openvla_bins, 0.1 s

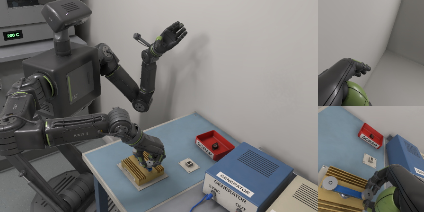R -32 190 996, -5 85 52, 93 -15 34, 16, tips 14 32 124, 24 65 125, 5 62 124, -10 43 56, -22 42 51. L 33 -268 1136, 5 22 -98, -70 70 12, 96, tips 15 12 123, 21 -106 124, 4 -106 125, -13 -107 122, -28 -104 102. Base. Camera 756, 5 -85 -52

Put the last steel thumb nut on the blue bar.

128 128 128 126 154 145 4 128 128 128 128 127 128 129 129 128 128 128 128 128 128 128 128 128 128 128 128 128 255 128 128 128 128 128 128 128 128 128 128 128 128 128 128 128 128 128 128
